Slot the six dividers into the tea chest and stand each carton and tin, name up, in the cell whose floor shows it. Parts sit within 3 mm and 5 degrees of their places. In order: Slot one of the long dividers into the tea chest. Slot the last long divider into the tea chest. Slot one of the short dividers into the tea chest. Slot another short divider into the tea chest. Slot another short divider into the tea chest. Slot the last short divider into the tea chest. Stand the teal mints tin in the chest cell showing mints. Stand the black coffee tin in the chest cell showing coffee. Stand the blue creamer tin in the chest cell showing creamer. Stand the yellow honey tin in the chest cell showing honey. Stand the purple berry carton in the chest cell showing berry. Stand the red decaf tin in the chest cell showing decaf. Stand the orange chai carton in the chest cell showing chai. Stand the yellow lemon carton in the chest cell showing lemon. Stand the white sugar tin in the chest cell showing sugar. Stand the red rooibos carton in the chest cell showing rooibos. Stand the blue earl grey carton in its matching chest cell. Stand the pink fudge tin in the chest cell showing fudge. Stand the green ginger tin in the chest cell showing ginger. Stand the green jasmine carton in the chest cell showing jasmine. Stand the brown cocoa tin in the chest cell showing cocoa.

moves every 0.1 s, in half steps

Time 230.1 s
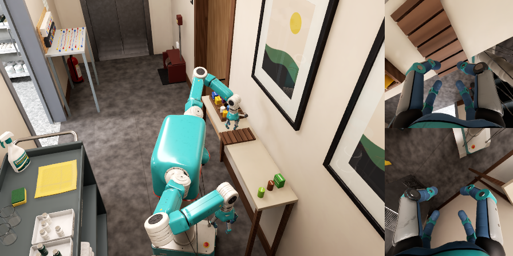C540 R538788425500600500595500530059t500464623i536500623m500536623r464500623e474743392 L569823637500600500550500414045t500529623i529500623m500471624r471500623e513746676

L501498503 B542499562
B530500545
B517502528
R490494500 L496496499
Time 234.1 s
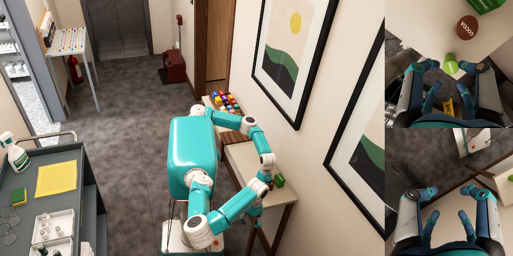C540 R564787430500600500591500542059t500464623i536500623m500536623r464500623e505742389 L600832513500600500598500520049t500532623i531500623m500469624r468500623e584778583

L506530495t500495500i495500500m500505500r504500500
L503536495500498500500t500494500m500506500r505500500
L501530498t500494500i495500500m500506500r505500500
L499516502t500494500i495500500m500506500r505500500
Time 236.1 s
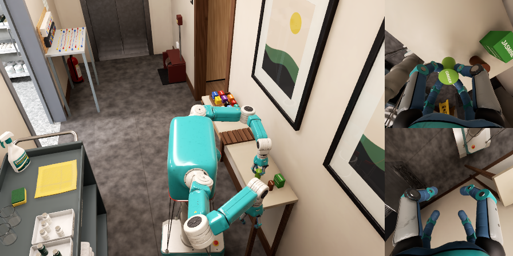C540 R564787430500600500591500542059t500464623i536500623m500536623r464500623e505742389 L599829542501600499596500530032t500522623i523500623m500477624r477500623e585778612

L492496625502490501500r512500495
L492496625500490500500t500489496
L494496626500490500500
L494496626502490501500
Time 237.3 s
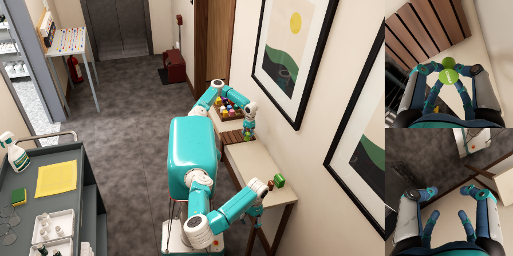C540 R564787430500600500591500542059t500464623i536500623m500536623r464500623e505742389 L594828625500600500586500552032t500522624i523500623m500477624r477500623e540767673

L495496625502490501500
L495496625500490500500
L492496625500488500500
L492496625501488498500
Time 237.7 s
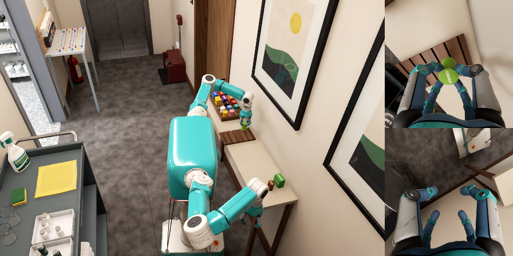C540 R564787430500600500591500542059t500464623i536500623m500536623r464500623e505742389 L592828653500600500581501559032t500522624i523500623m500477624r477500623e526760677

L494498626501490498500
L494498626500490500500
L494496626500490500500
L493496624502490501500
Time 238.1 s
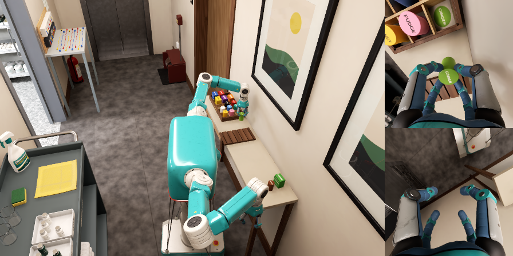C540 R564787430500600500591500542059t500464623i536500623m500536623r464500623e505742389 L591827681500600500576500565032t500522624i523500623m500477624r477500623e521758678

L492498611502490501500
L493498595501492498500e513508499
L496498565501494498500
L497496539
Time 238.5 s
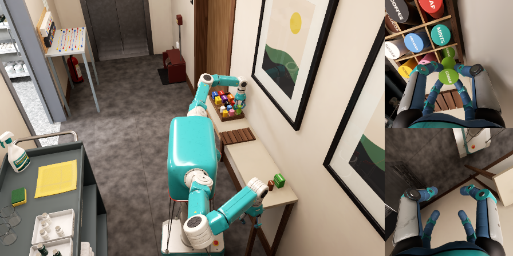C540 R564787430500600500591500542059t500464623i536500623m500536623r464500623e505743389 L589827702500600500572500570032t500522624i523500623m500477624r477500623e523760677

L498496518
hold
L500498500
hold
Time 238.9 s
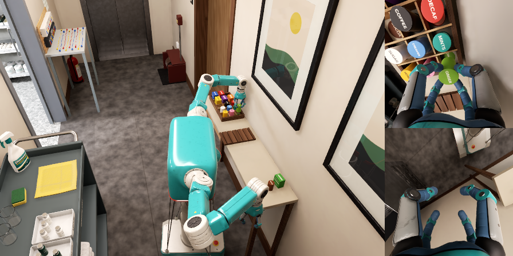C540 R564787430500600500591500542059t500464623i536500623m500536623r464500623e505743389 L589827704500600500572500570032t500522624i523500623m500477624r477500623e523761677

hold
hold
hold
L501508498500498500500
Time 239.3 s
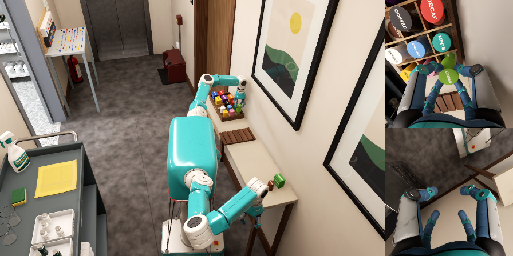C540 R564787430500600500591500542059t500464623i536500623m500536623r464500623e505743389 L589827704500600500572500570032t500522624i523500623m500477624r477500623e523761677

L501522498502496501500
L498536499
L498542499
L498534499
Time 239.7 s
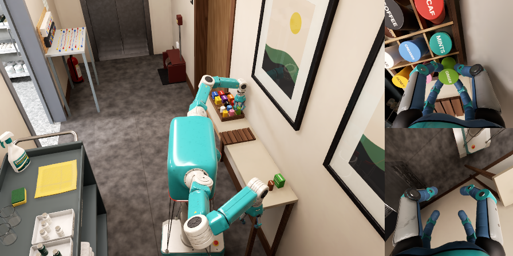C540 R564787430500600500591500542059t500464623i536500623m500536623r464500623e505743389 L589833704499600501571500571032t500522624i523500623m500477624r477500623e525763677

L500520500t500492497i489500496m501512496r509500497
L499508502t500497499i496500499m500504499r503500499
Lt500501500i501500500m500499500r499500500
Lt500502500i502500500m500498500r498500500
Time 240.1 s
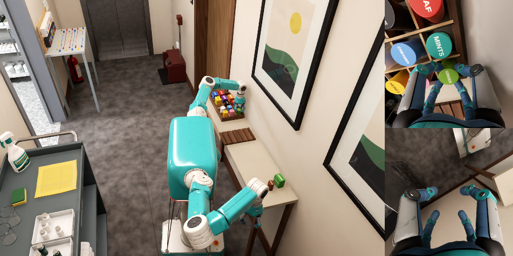C540 R564787430500600500591500542059t500464623i536500623m500536623r464500623e505743389 L590837704500600501571499571034t500523624i524500624m500476624r476500623e525765678

Lt500503500i503500500m500497500r497500500
Lt500504500i504500500m500496500r496500500
Lt500505500i504500500m500496500r495500500
Lt500503499m500497499r497500500
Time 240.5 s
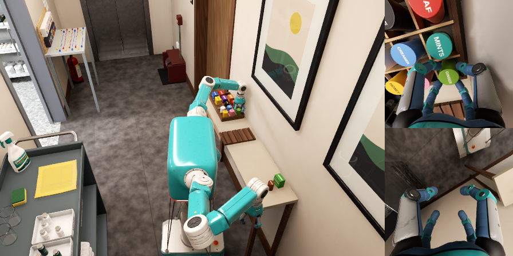C540 R564787430500600500591500542059t500464623i536500623m500536623r464500623e505743389 L589838704500600501571499571042t500528624i528500624m500472624r472500623e525765678

hold
hold
hold
hold
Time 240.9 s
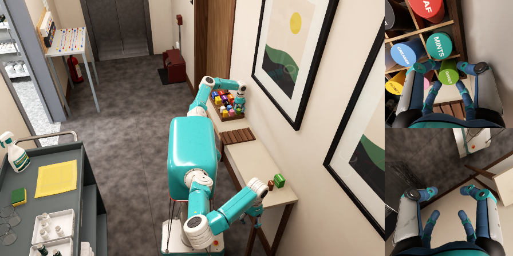C540 R564787430500600500591500542059t500464623i536500623m500536623r464500623e505743389 L589838704500600501571499571045t500529623i529500624m500471623r471500623e525765678

L499482497
L497464493
L489444473500510500500
L479434449500522500500
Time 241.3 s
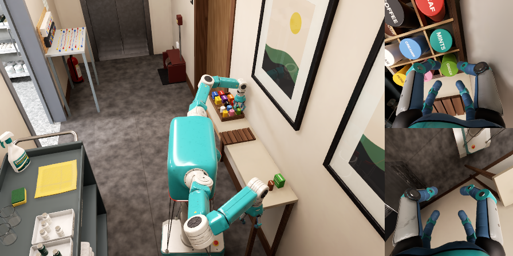C540 R564787430500600500591500542059t500464623i536500623m500536623r464500623e505743389 L589831701500600501573500569045t500529623i529500624m500470623r471500623e523761678

L469446425500532500500
L462468406500538500500
L461484398500542500500
L460492395497542501500
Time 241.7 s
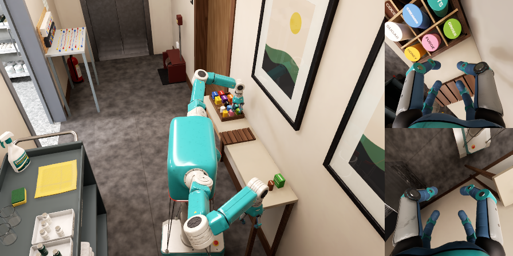C540 R564787430500600500591500542059t500464623i536500623m500536623r464500623e505743389 L581823682500600502589499546045t500529623i529500624m500470623r471500623e512750677

L458496394497540501500
L459496397499540502500
L462496406499536502500
L468496420497532501500
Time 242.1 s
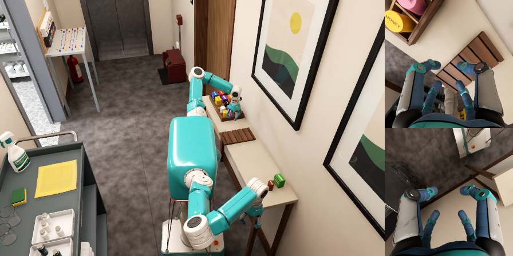C540 R564787430500600500591500542059t500464623i536500623m500536623r464500623e505743389 L573823660500600501598500518045t500529623i529500624m500470623r471500623e507745675

L478496444498522499500
L487498467498512499500
L493498485499506502500
L498498496
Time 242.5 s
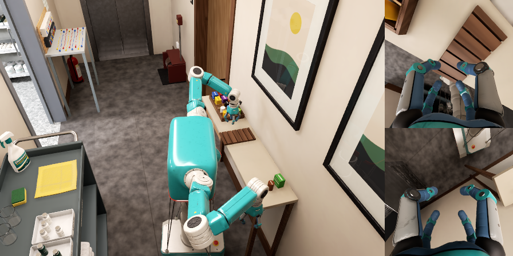C540 R564787430500600500591500542059t500464623i536500623m500536623r464500623e505743389 L570822651500600500600500506045t500529623i529500624m500470623r471500623e506744675

hold
hold
B499500499
B490500494
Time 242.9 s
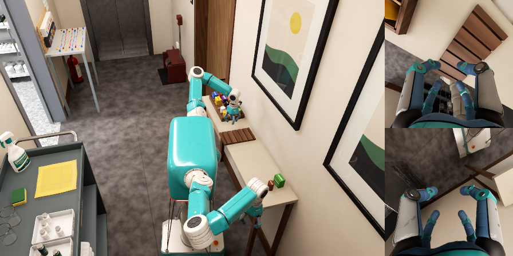C540 R564787430500600500591500542059t500464623i536500623m500536623r464500623e505743389 L570822651500600500600500506045t500529623i529500624m500470623r471500623e506745675

B475500486
B464500479
B461500476
B466499477
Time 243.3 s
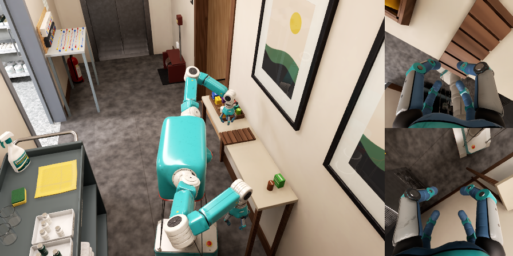C540 R544787428500600500593500538059t500464623i536500623m500536623r464500623e484743390 L560822649500600500600500502045t500529623i529500624m500470623r471500623e499744675

L508500498 B480499484
L507500500500500500500
hold
hold
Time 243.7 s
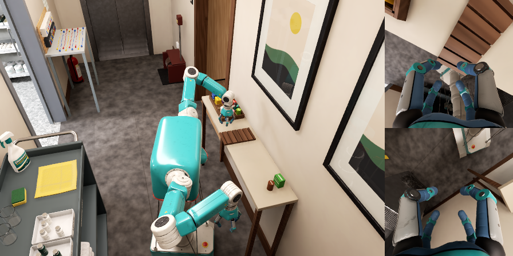C540 R538788426500600500594500535059t500464623i536500623m500536623r464500623e475743390 L560823646500600500600500499045t500529623i529500624m500470623r471500623e498744674

hold
hold
hold
hold
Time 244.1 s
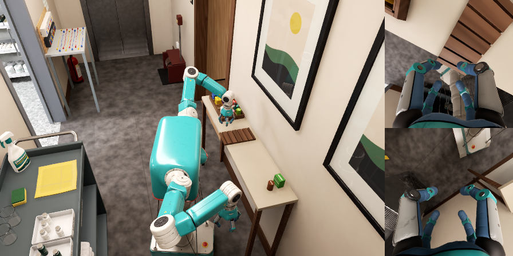C540 R537787426500600500594500535059t500464623i536500623m500536623r464500623e475743390 L559822646500600500600500499045t500529623i529500624m500470623r471500623e498744674

hold
hold
L477498453500520500500
L459498414500538500500
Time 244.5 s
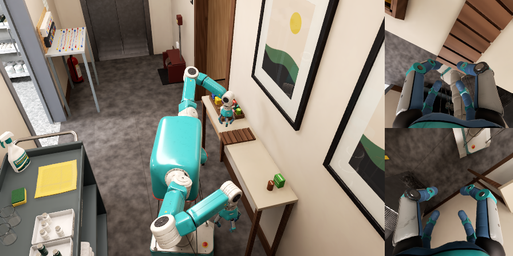C540 R537787426500600500594500535059t500464623i536500623m500536623r464500623e475743390 L558823642500600500600500493045t500529623i529500624m500470623r471500623e498744674

L470496438500530500500
L487498479
L498498499
hold
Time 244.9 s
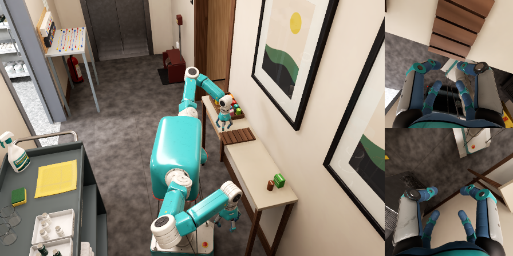C540 R537787426500600500594500535059t500464623i536500623m500536623r464500623e475743390 L554823634500600500598500480045t500529623i529500624m500470623r471500623e499745674

B500500499
B500500490
B500500473
L500498500 B500500455
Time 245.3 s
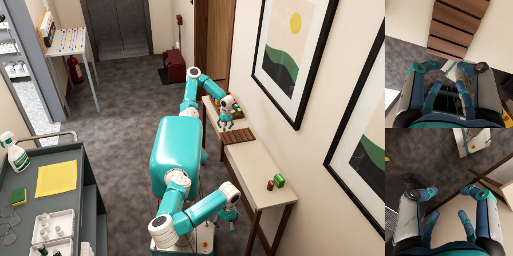C540 R534787424500600500595500532059t500464623i536500623m500536623r464500623e471743390 L557822632500600500597500477045t500529623i529500624m500470623r471500623e504745674

R497498498 L501498498 B500499445
B500498443
B500497449
B500496464
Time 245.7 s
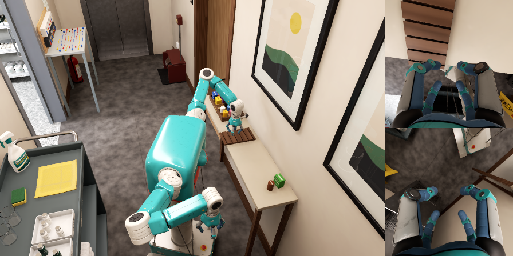C540 R517787418500600500599500517059t500464623i536500623m500536623r464500623e449743394 L572822619500600500593500462045t500529623i529500624m500470623r471500623e526745669

B500495483
R502498501
L496498502
hold
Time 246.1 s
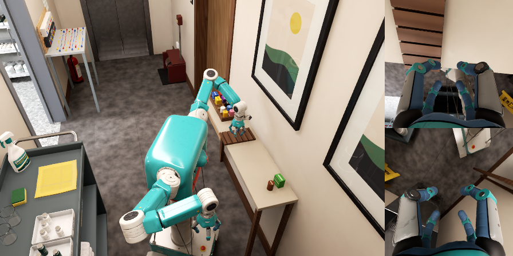C540 R514787417500600500599500514059t500464623i536500623m500536623r464500623e445743395 L574822617500600500591500460045t500529623i529500624m500470623r471500623e529745668

R500498500
hold
hold
hold
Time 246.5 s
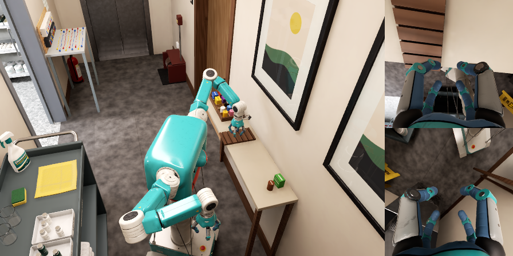C540 R513787417500600500599500514059t500464623i536500623m500536623r464500623e445743395 L574823617500600500591500459045t500529623i529500624m500470623r471500623e529745668

L507498486500492500500t500505500i504500499m500496500r495500500 B500500500
L520500467500482500500t500513500i513500499m500487500r487500500
L538502441500470500500i512500500m500488500
L558504416500456500500
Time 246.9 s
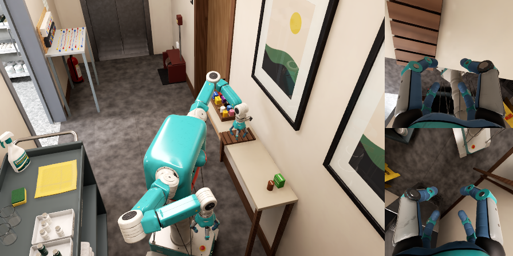C540 R512787418500600500599500514059t500464623i536500623m500536623r464500623e444743395 L578823610500600500596500472064t500539623i538500623m500462623r462500623e538753667

L566508400500448500500
L566506393500444500500
L564506391500444500500i501500500
L567506391500444500500e594546405
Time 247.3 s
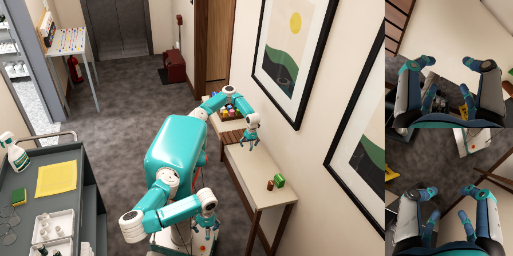C540 R513787417500600500599500514059t500464623i536500623m500536623r464500623e444743395 L593825587500600500599500512070t500542623i542500623m500458623r458500623e564771653

L567506391498444499500
L567506391498444499500
L566506393500444500500
L565506394500444500500
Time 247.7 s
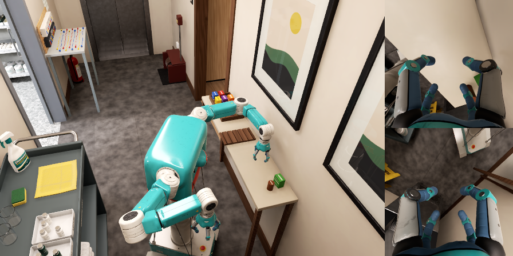C540 R513787417500600500599500514059t500464623i536500623m500536623r464500623e445743395 L609827563500600500585500552070t500542623i542500623m500458623r458500623e580778629

R500498500 L566506393498444499500
L567508395498444499500
L561506404500448500500
L551504418500456500500
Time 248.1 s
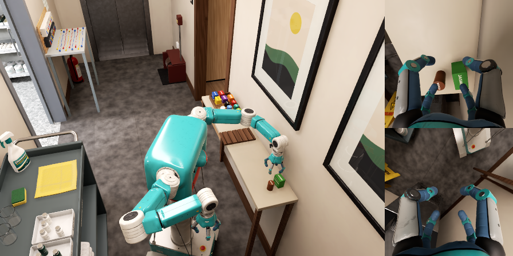C540 R514788417500600500599500514059t500464623i536500623m500536623r464500623e445743395 L623829540499600501557500582070t500542623i542500623m500458623r458500623e586779602

L534502443498470499500
L521502466498482499500
L510500485
hold
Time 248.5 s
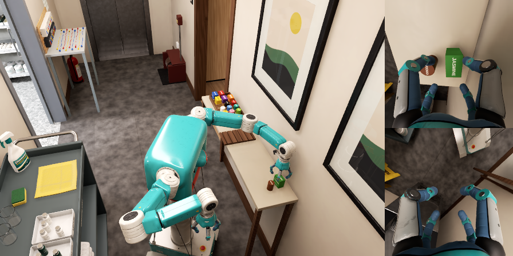C540 R513788417500600500599500514059t500464623i536500623m500536623r464500623e445743395 L629830531499600500543500590070t500542623i542500623m500458623r458500623e586779589

L499496502
hold
hold
hold
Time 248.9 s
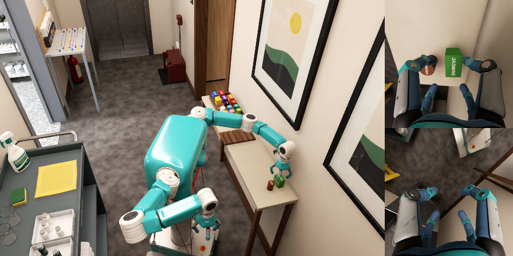C540 R513788417500600500599500514059t500464623i536500623m500536623r464500623e445743395 L629830532500600500543500590070t500542623i542500623m500458623r458500623e586779589

L508512506
L517528511t500496500i496500500m500504500r504500500
L510534510t500495500i495500500m500505500r505500500
R497498501 L503532502t500495500i495500500m500505500r505500500
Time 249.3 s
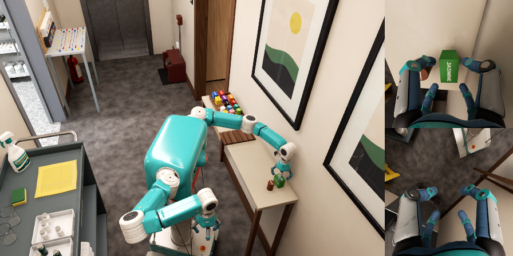C540 R513788417500600500599500514059t500464623i536500623m500536623r464500623e445743395 L631835533499600500543500590065t500539623i539500623m500460623r461500623e586781589

L500518500t500495500i495500500m500505500r505500500
Lt500495500i495500500m500505500r505500500
Lt500495500i495500500m500505500r505500500
Lt500501500i499500500m500505500r505500500
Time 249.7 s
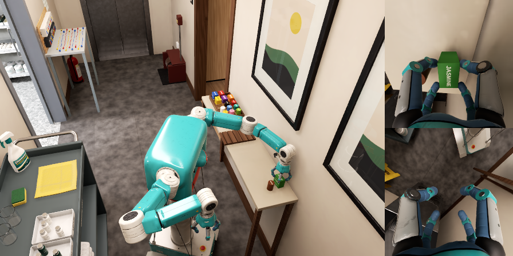C540 R513788417500600500599500514059t500464623i536500623m500536623r464500623e445743395 L632838533500600500543500590056t500534623i535500623m500465623r465500623e586782589

Lt500498499i495500499m500504499r504500499
Lt500494498i490500497m500509497r509500497
Lt500489497i485500496m500514496r513500496
hold
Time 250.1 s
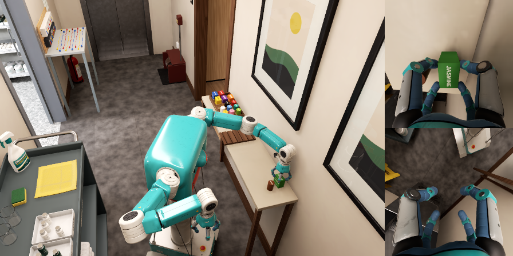C540 R513788417500600500599500514059t500464623i536500623m500536623r464500623e445743395 L632838533500600500543500590053t500533622i533500623m500467623r467500623e586782589

L498494499t500491498
L498480499i488500497m500512497
L497458501500502500500r512500497
L495424504500518500500
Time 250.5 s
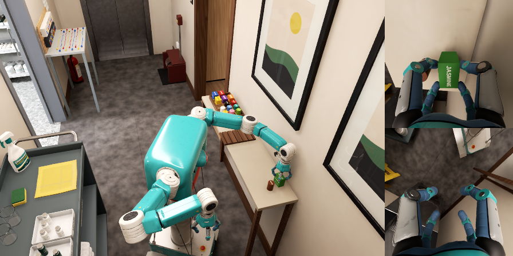C540 R513788417500600500599500514059t500464623i536500623m500536623r464500623e445743395 L631834533500600500544500590052t500533623i533500623m500467623r467500623e586780589

L487404505499536497500
L453428519499550497500
L419464537500560500500
L400484548500568500500
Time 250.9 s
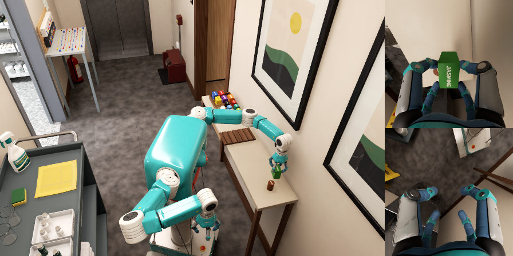C540 R513788417500600500599500514059t500464623i536500623m500536623r464500623e445743395 L622819537501600500572500569052t500533623i533500623m500467623r467500623e587774600

L388492550500574500500
L384496549500576500500
L382496548502574501500
L383496551502574501500
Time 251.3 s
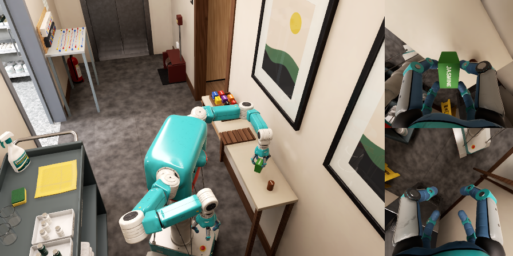C540 R513788417500600500599500514059t500464623i536500623m500536623r464500623e445743395 L597818548501600500598499520052t500533623i533500623m500467623r467500623e584775618

L383496551500576500500
L391498546500572500500
L405498539502562501500
L429498529501546503500
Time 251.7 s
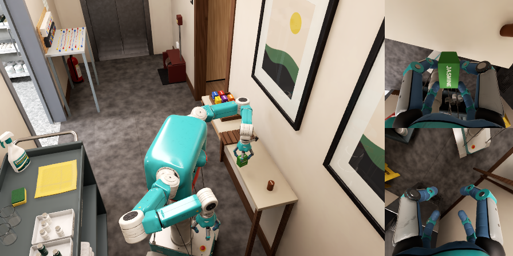C540 R513788417500600500599500514059t500464623i536500623m500536623r464500623e445743395 L574818558501600500594499467052t500533623i533500623m500467623r467500623e580774628

L455498520499528502500
L476498510500514500500
hold
hold
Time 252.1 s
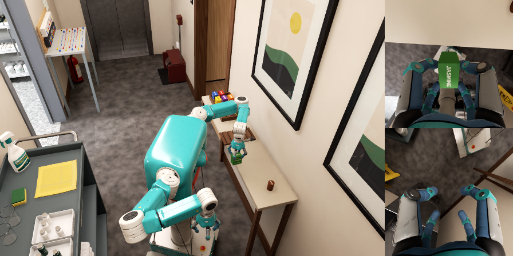C540 R513788417500600500599500514059t500464623i536500623m500536623r464500623e445743395 L568818560501600500589499454052t500533623i533500623m500467623r467500623e579774631

hold
hold
B495500497
B485500489
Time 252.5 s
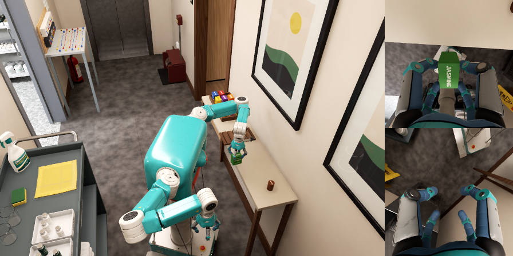C540 R513788417500600500599500514059t500464623i536500623m500536623r464500623e444743396 L568818560500600500589500455052t500533623i533500623m500467623r467500623e578774631

L494496501500500500500 B472501477
B460501464
R489494502 L492494502 B450501458
B443501451
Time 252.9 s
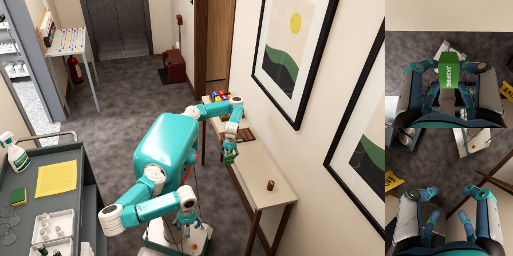C540 R489787421500600500600500507059t500464623i536500623m500536623r464500623e419743404 L553818560500600500586500449052t500533623i533500623m500467623r467500623e569774630

B440501446
Li488501497r512501497 B441500445
Li488501497r512501497 B445500445
Li488501497r512501497 B452500446
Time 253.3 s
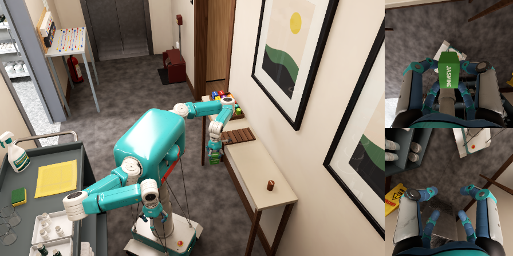C540 R452787430500600500600500497059t500464623i536500623m500536623r464500623e381743420 L531818561500600500580500440052t500533623i533500623m500467623r467500623e555774628

L501498498i488501497r512501497 B463499452
Li488501497r512501497 B475499460
Li488501497r512501497 B488499470
R504500498 L503500499i488502497r512502497 B497500485
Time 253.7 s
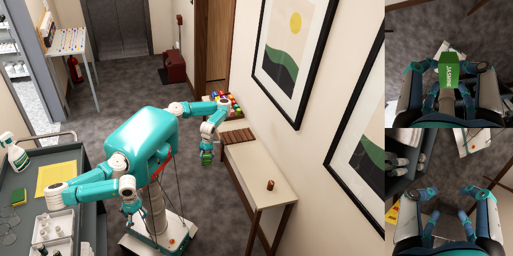C540 R432787435500600500599500489059t500464623i536500623m500536623r464500623e361743431 L522818559500600500575500433052t500533623i533500623m500467623r467500623e551774623

R506500499 L502500501i488502497r512502497 B499500503
L501498503i488502497r512502497 B499500517
Li488502497r512502497 B500500530
L498496503i488502497r512502497 B501500541
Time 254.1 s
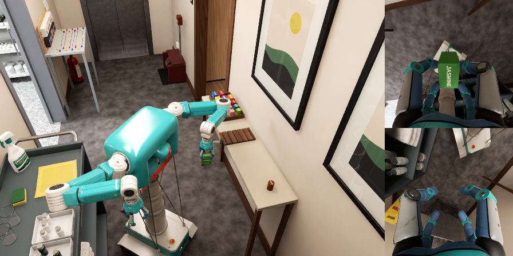C540 R435788434500600500600500491059t500464623i536500623m500536623r464500623e365743428 L522818560500600500576500435052t500533623i533500623m500467623r467500623e548774627

R503498499 Li488502497r512502497 B500501549
Li488502497r512502497 B500502557
R500498500 Li488502497r512502497 B501503560
L497498501i488502497r512502497 B501505563
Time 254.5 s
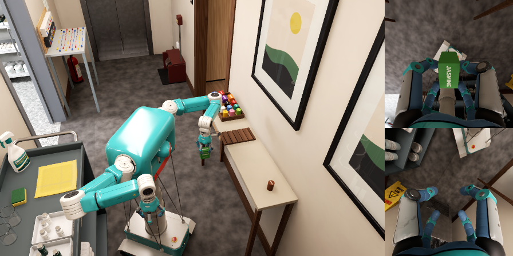C540 R455787436500600500600500507059t500464623i536500623m500536623r464500623e385743418 L519818575500600500586500449052t500533623i533500623m500467623r467500623e535774644

Li488502497r512502497 B501506570
Li488502497r512502497 B501507576
Li488502497r512502497 B501509578
R502498501 Li488502497r512502497 B501511579
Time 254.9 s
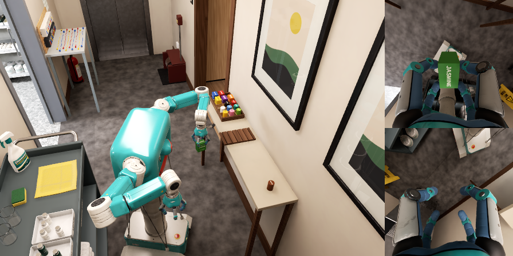C540 R480788443500600500596500529059t500464623i536500623m500536623r464500623e416743410 L512818592500600500595500468052t500533623i533500623m500467623r467500623e513774664

L501498503i488502497m499512497r512502497 B501513579
Li488502497m499512497r512502497 B500515577
Li488502497m499512497r512502497 B498517574
Li488502497m499512497r512502497 B497520571
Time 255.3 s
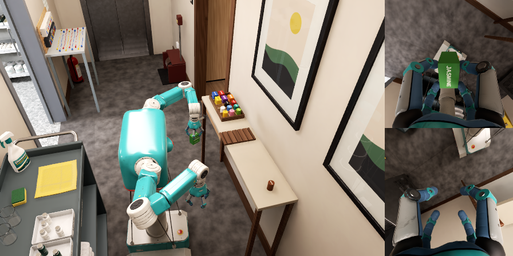C540 R508788457500600500586500552059t500464623i536500623m500536623r464500623e454743410 L502818610500600500600500493052t500533623i533500623m500467623r467500623e485774679

Li488502497m499512497r512502497 B497523571
Li488502497m499512497r512502497 B497525570
R499498502 Li488502497m499512497r512502497 B497527566
Li488502497m499512497r512502497 B497529561
